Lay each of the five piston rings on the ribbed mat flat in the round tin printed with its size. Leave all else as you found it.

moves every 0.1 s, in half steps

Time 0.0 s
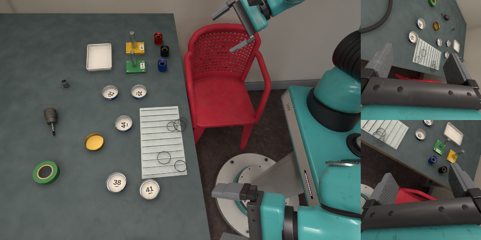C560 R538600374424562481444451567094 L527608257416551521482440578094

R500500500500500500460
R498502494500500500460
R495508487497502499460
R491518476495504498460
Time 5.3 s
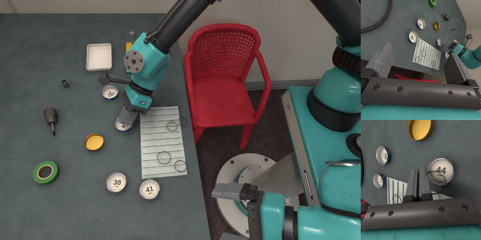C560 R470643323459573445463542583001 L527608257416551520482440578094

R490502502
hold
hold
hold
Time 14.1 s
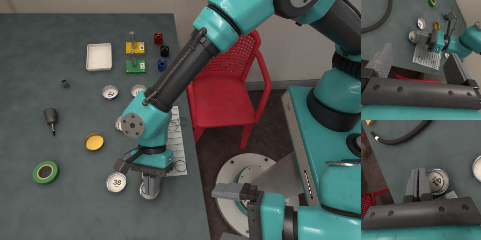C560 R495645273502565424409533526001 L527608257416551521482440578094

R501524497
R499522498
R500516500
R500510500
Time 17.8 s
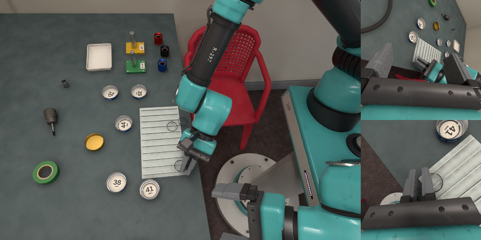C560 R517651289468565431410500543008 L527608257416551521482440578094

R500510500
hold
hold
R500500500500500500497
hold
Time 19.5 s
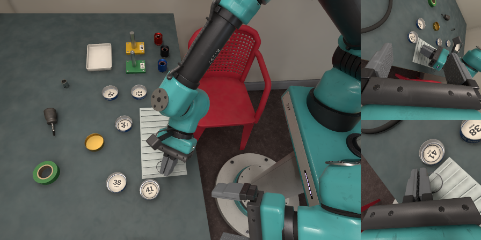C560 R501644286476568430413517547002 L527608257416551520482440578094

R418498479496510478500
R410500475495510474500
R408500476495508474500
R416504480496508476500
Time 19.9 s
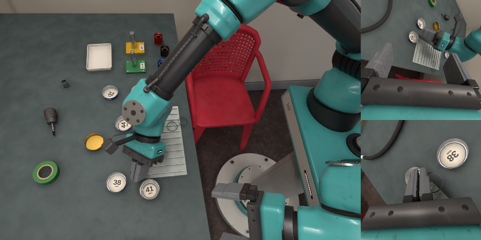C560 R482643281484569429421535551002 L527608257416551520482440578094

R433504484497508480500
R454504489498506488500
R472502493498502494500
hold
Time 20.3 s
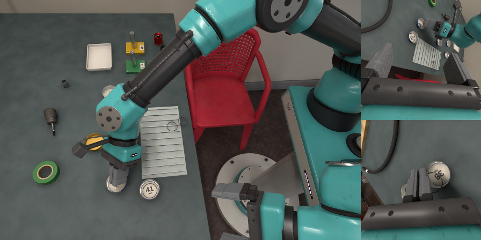C560 R471644278489569428427544553002 L527608257416551520482440578094

R497500499
R500500500500502500500
hold
hold
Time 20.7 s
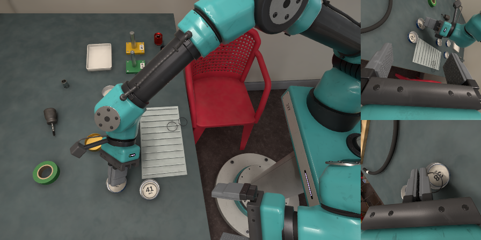C560 R471644278489569428428544554002 L527608257416551521482440578094

R495502493503500503500
R490504489505500509500
R491512488505498509500
R494520496505500507500
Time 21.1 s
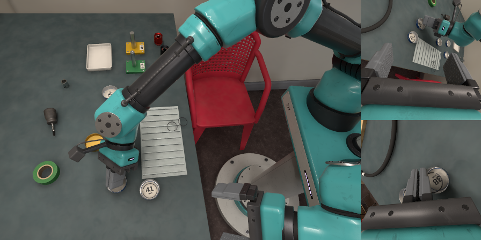C560 R470645277486570430426539554002 L527608257416551521482440578094

R497524499
R500522500
R500516500
R500510500
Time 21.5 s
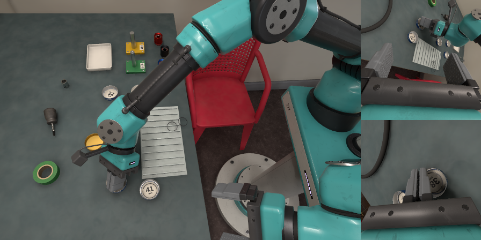C560 R469649276485571431425537555002 L527608257416551521482440578094

hold
hold
hold
R500500500500500500507
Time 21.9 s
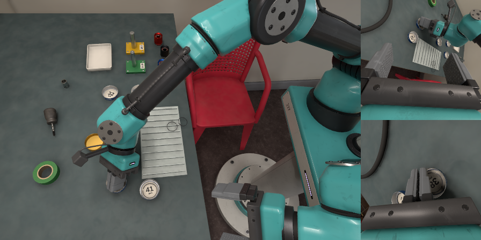C560 R469650276485571431425537555002 L527608257416551521482440578094

hold
hold
hold
R500494500
R500484500
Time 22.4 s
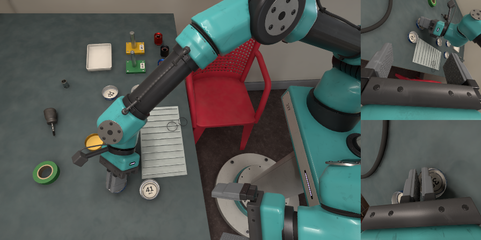C560 R469650276485571431425537555008 L527608257416551521482440578094

R506476506501498502500
R519478518501496504500
R538482535503492509500
R559488551505488513500
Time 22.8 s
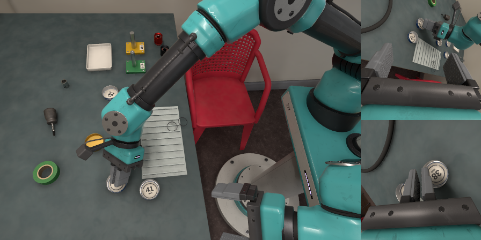C560 R474645280484571432422534553008 L527608257416551521483440578094

R572492563505486515500
R578496569508484516500
R582500572509484518500
R581502571506484517500
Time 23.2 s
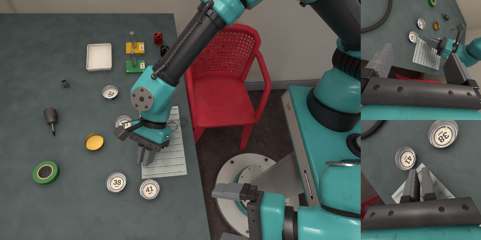C560 R490644295482573434413521546008 L527608257416551521483440578094

R581502571506484517500
R582502572508484516500
R578502569508484516500
R569502560505486515500
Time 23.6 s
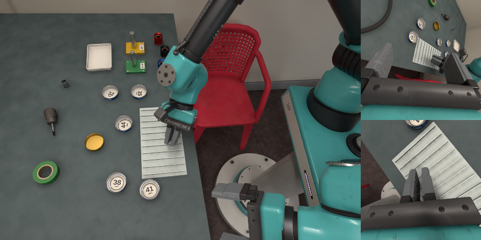C560 R507645310480574435407507536008 L527608257416551521483440578094

R556502548504490511500
R537502531502492506500
R521502516501496502500
R506500506501498502500
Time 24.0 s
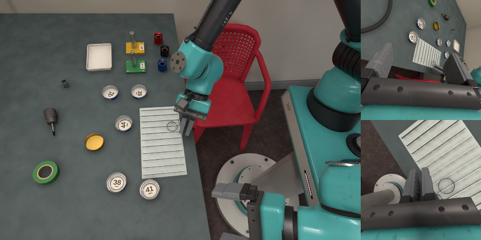C560 R516645317479573435405500531008 L527608257416551521483440578094

hold
R500500500
hold
R495502504
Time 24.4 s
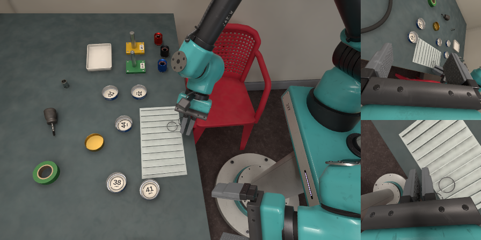C560 R516645318479574436405500531008 L527608257416551521482440578094

R486504509
R478510516
R470516522
R471524521
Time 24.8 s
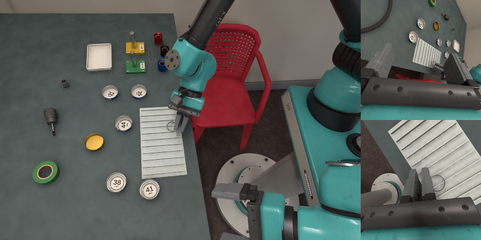C560 R511647322479574436405500531008 L527608257416551521482440578094

R485528512
R495524504
R498518501
R500510500
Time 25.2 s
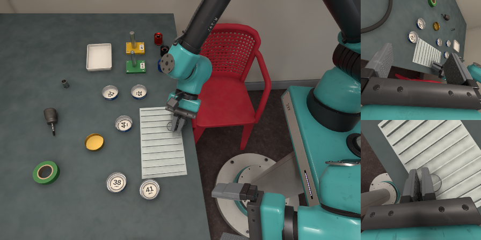C560 R509652323479574436405500531008 L527608257416551521482440578094

hold
hold
R499502498500500500497
hold
hold
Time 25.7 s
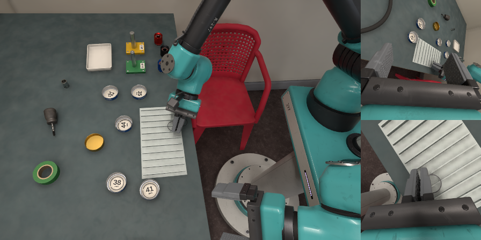C560 R510652323479574436405500531002 L527608257416551521482440578094

hold
R499500498
R499492498500500500500
R498482501499502498500
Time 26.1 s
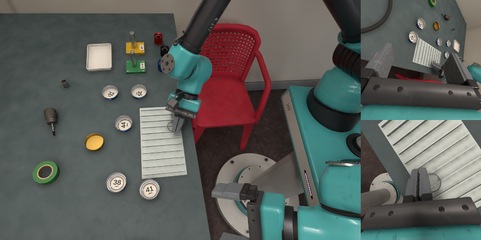C560 R510652322479574436405500531001 L527608257416551521482440578094

R489472510496508495500
R478468521493514492500
R464472535490520489500
R453480545488524485500
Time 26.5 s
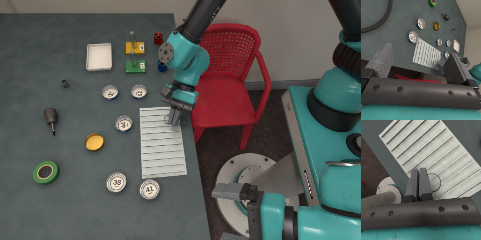C560 R505645327477572434408507539001 L527608257416551521483440578094

R447490553488526483500
R447494553486526486500
R447498553486526486500
R446498551486526484500
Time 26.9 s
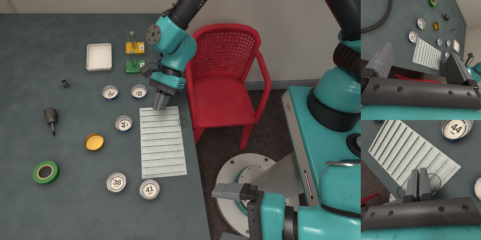C560 R494644338473568432419523555001 L527608257416551521483440578094

R446500551488526483500
R447500553488528485500
R451500552488526485500
R455502546489524487500
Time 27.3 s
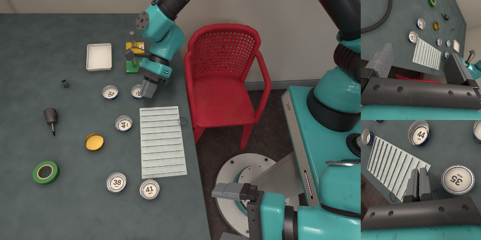C560 R482644350467565431435537566001 L527608257416551521483440578094

R466502536490518491500
R478500523494510494500
R490500512497506497500
hold
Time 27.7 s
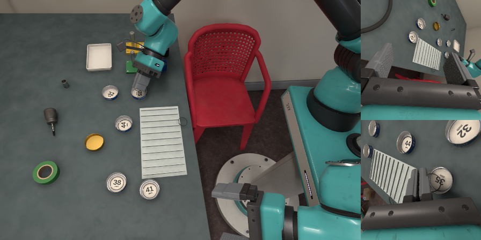C560 R477644355464563431444544570001 L527608257416551521482440578094

hold
hold
R492500503503500503500
R488504507506500504500
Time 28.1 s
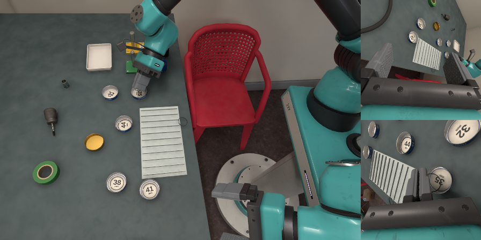C560 R476644356463563432444543570001 L527608257416551521482440578094

R489514506
R492522503503500501500
R496524501
R500520500
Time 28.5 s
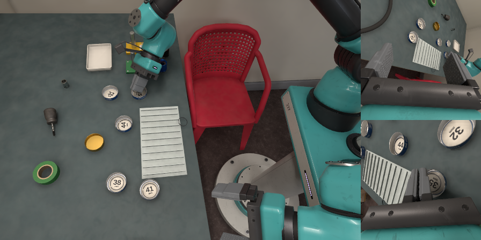C560 R475648356463564433443541571001 L527608257416551521482440578094

R500516500
R500510500
hold
R500502500
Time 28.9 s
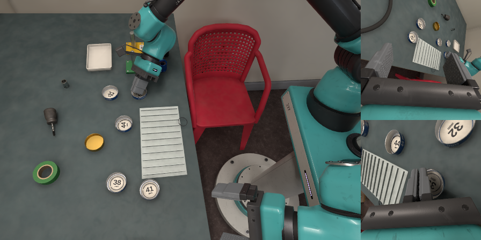C560 R475650356463564433443541571001 L527608257416551521482440578094

hold
hold
R500500500500500500508
hold
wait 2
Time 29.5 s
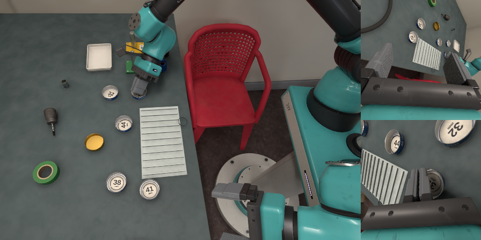C560 R475650356463564433443541571004 L527608257416551521482440578094

hold
hold
R500498500
R500488500
R502480499
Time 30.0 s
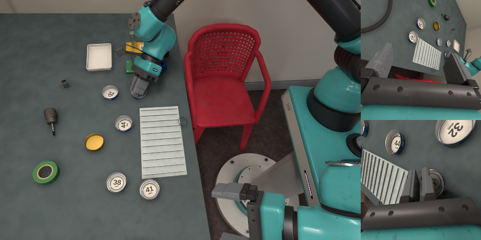C560 R475649356463564433443541571009 L527608257416551521482440578094

R508476493504508499500
R517478481509516497500
R527484469512524493500
R536496464514528493500
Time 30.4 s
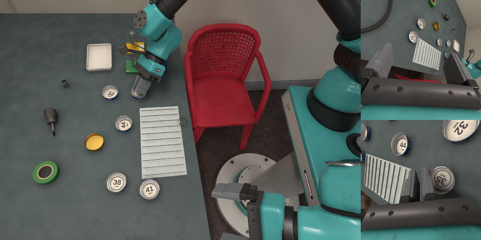C560 R478645353457569441453538579009 L527608257416551521482440578094

R541498460517530494500
R542500457518530496500
R543502455518530498500
R546504451520530501500
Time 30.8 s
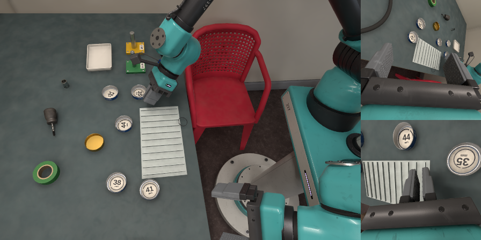C560 R487645343449577462474529592009 L527608257416551521482440578094

R546502451520530503500
R549504452520530508500
R551504452519526512500
R551502447520524514500
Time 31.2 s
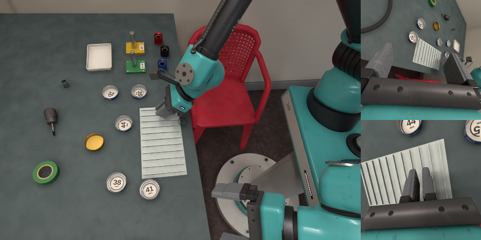C560 R498645333438577485493514599009 L527608257416551520482440578094

R550500450519524517500
R549500452518520519500
R536500465514514516500
R523500475509510512500
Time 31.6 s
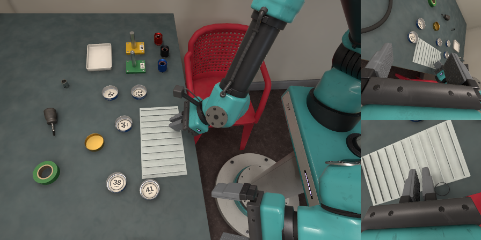C560 R508645323428570504507502600009 L527608257416551520482440578094

R509500488505504507500
R503502497
R500500500
hold
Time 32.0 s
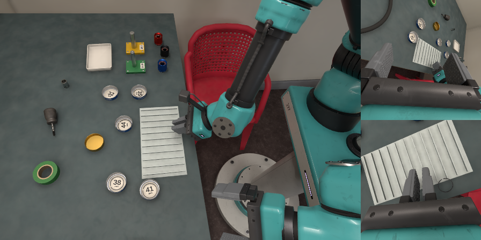C560 R509645322426567507509500600009 L527608257416551521482440578094

hold
hold
R503502509
R508506521
R513514529
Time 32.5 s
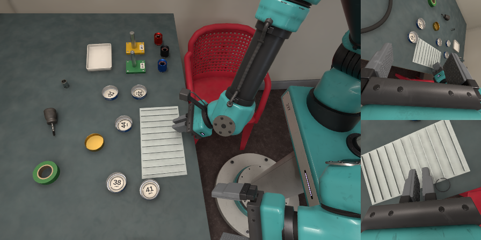C560 R510646324427568506509500600009 L527608257416551521482440578094

R514520533
R510526526
R504528511
R501522504
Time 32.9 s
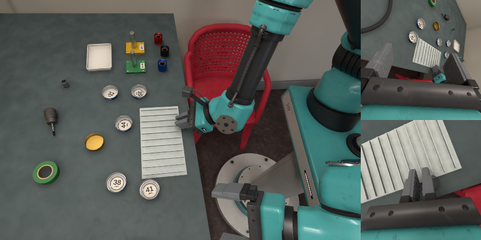C560 R511651329426568506508500600009 L527608257416551521482440578094

R501514502
R500506500
hold
hold
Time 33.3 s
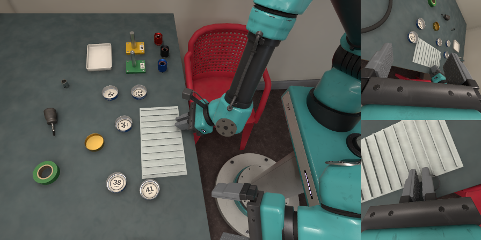C560 R512653329427568506509500600009 L527608257416551521482440578094

R500500500500500500497
hold
hold
R500500500500502500497
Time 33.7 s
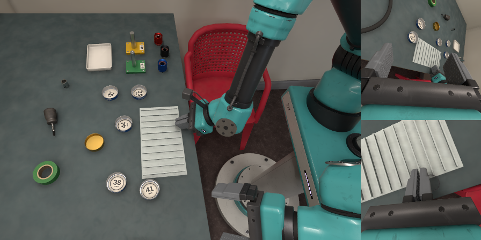C560 R512653329427568507509500600001 L527608257416551521482440578094

R500498500
R497492499
R496482501
R486474507497502499500
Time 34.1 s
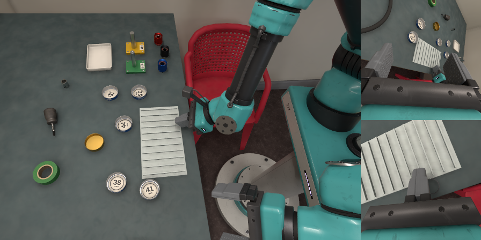C560 R511650329427568507510500600000 L527608257416551521482440578094

R471472515493504498500
R448476525491508499500
R427484533489512498500
R413490540486512497500
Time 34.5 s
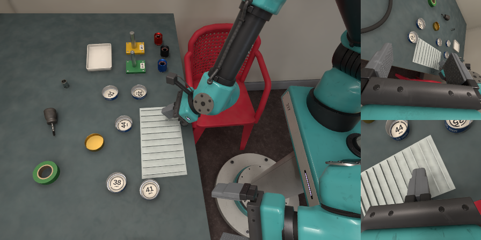C560 R498646335428569507517507598000 L527608257416551521483440578094

R411492543486512497500
R409496544486514497500
R409498542484514497500
R411500543485512499500
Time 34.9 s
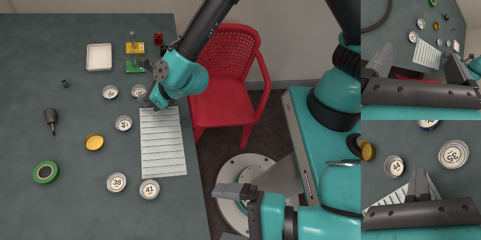C560 R478645345431572506527518595000 L527608257416551521482440578094

R409500544487512498500
R409502544486512497500
R411500543484512497500
R418502538487512498500
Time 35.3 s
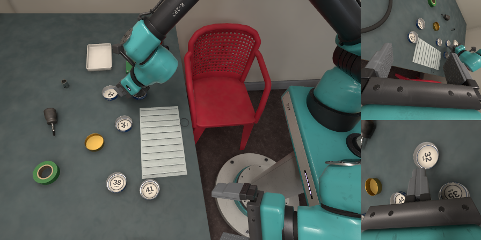C560 R459645354433574505536527589000 L527608257416551521482440578094

R433500531489510498500
R452502522491506499500
R471500515496504499500
R487502505
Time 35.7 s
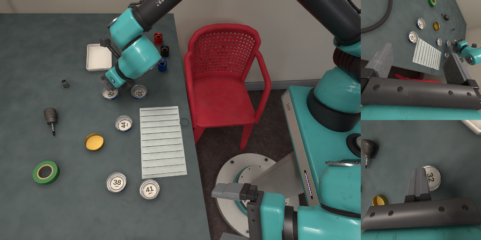C560 R450645358434575505540530586000 L527608257416551521482440578094

R496500501
hold
hold
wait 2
R511500494500500500510
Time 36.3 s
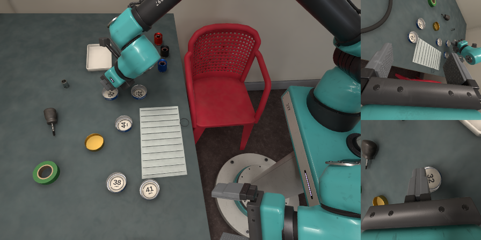C560 R450645358434575505540531586000 L527608257416551521482440578094

R522500485502498499509
R542500474506496500500
R559502464511494500500
R575500454513492500500
